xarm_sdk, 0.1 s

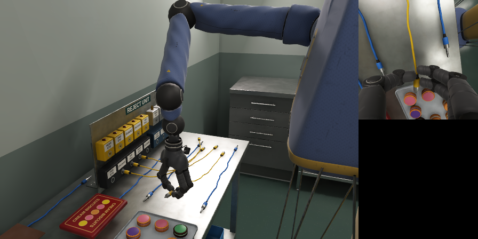R 538 97 67, 0 2 -100, -94 34 0, 3, tips 0 -16 159, 15 5 160, -15 13 160. Base. Camera 150 938 689, 37 -86 -35, -92 -39 -2
arm.set_servo_cartesian([537.6, 96.6, 66.8, 179.7, 1.1, -109.8])
arm.set_gripper_position(14)
arm.move_thumb(0.0, -15.9, 158.7)
arm.move_index(15.2, 5.3, 160.2)
arm.move_middle(-15.2, 13.1, 160.5)
base.move(0.0, 0.0, 0.0)

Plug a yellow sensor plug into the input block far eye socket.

arm.set_servo_cartesian([573.3, 94.1, 74.7, 179.6, 1.1, -124.8])
arm.set_gripper_position(0)
arm.move_thumb(0.0, -10.9, 156.7)
arm.move_index(15.2, 1.3, 158.2)
arm.move_middle(-15.2, 8.1, 158.5)
